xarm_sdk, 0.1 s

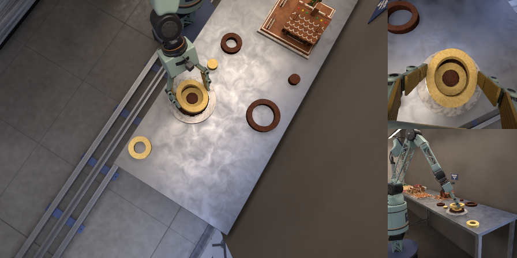R 703 -360 98, 48 -1 -88, -1 -100 0, 130. Base. Camera 974 -522 1110, -14 9 -99, 52 86 1
arm.set_servo_cartesian([702.8, -359.8, 97.8, 179.7, -28.7, -0.2])
arm.set_gripper_position(628)
base.move(0.0, 0.0, 0.0)

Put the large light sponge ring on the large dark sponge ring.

arm.set_servo_cartesian([699.7, -359.1, 91.8, 180.1, -27.9, -0.1])
arm.set_gripper_position(624)
base.move(0.0, -0.1, 0.0)
